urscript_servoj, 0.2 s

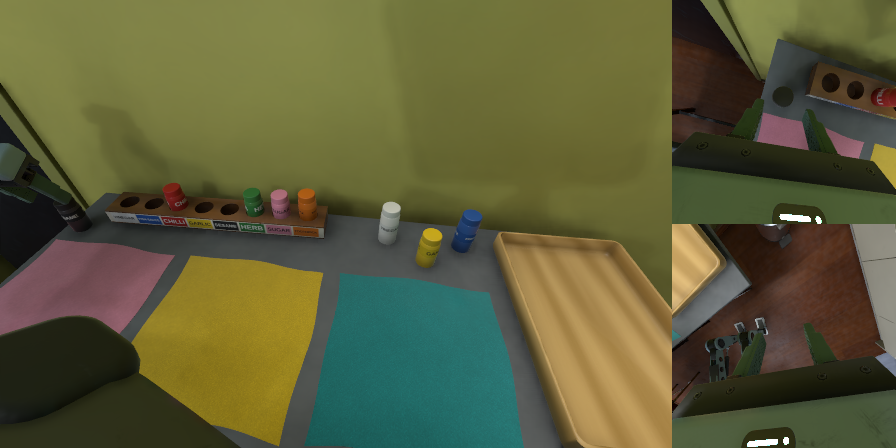R joints 114 88 -59 123 -78 109 -143, 366 -435 159, 0 0 -100, -1 -100 0, 54. L joints 137 114 -91 104 -98 78 -166, 341 689 99, 38 17 -91, 42 -91 1, 55. Torso joints 319. Base. Head 29 43. Camera 214 40 425, 64 35 -68, 48 -88 0
servoj([1.9919, 1.5389, -1.0293, 2.1412, -1.3538, 1.9004, -2.4968]) # right
rq_move(130) # right
servoj([2.3848, 1.9981, -1.5956, 1.8089, -1.7145, 1.3597, -2.9033]) # left
rq_move(127) # left
set_torso([0.319])
set_base([0.000, 0.000, 0.0000])
set_head([0.4978, 0.7511])

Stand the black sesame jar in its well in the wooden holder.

servoj([2.3834, 1.9974, -1.5941, 1.8112, -1.7174, 1.3610, -2.8937]) # left
set_base([0.000, 0.000, 0.0001])
